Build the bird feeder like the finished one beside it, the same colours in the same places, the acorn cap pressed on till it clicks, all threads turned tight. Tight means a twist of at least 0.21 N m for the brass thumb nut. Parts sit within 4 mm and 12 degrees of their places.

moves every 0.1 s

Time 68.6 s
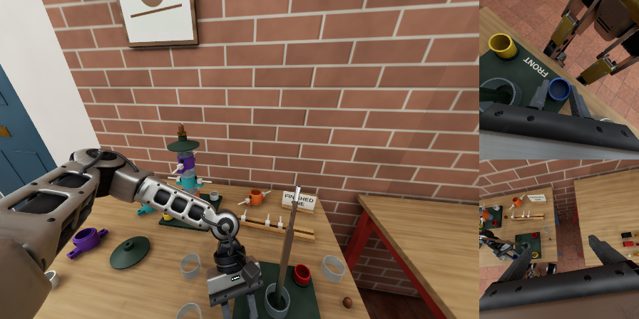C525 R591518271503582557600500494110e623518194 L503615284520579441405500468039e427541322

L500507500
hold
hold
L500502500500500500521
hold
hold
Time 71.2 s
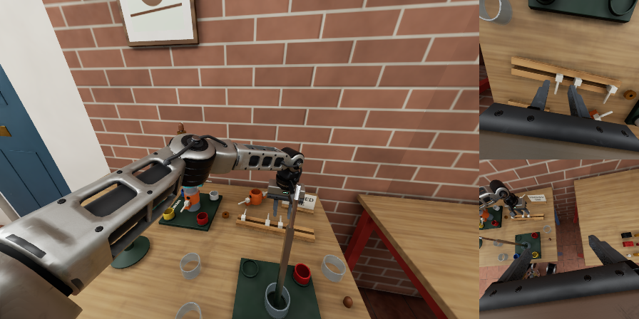C525 R591517271503582557600500494110e623517195 L538605356500600500403500526036e477534322

hold
hold
L500511500500499500500
L500522500
L500528499499499500500
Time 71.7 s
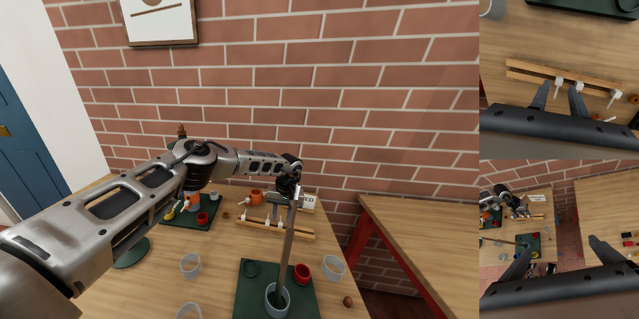C525 R591517271503582557600500494110e623518195 L538611356500600500403500525036e477536321

L500526500
L500517500
L500507500501500500472
L500502500
hold
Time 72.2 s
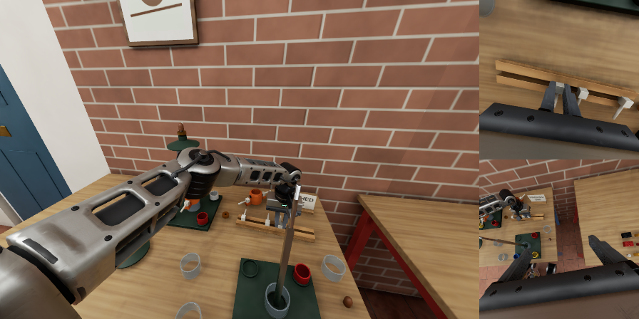C525 R591517271503582557600500494110e623518195 L538617356500600500403500525015e478541321

hold
L500499500
L500491500
L500480500
L496463497500498500500
L490452492499496500500
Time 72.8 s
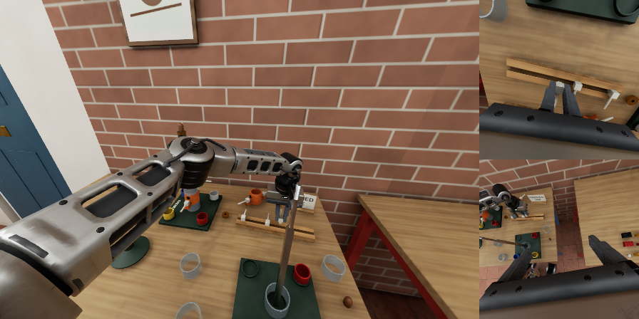C525 R591517271503582557600500494110e623518195 L536606355500600501403500523015e476535322

L477450485499492500500
L465456477499488500500
L458461472500485500500
L454464469499483500500e445468497
L452466469499482500500e446471492
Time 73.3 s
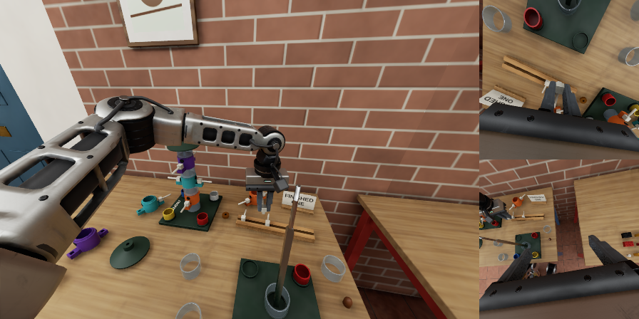C525 R591518271503582557600500494110e623518194 L519586343501600501400501501015e450517323

L451467470499480501500e447475487
L450468471499479501500e447481483
L449468472499477500500e446486479
L447470474499474500500e446492475
L445471476499472501500e447498472
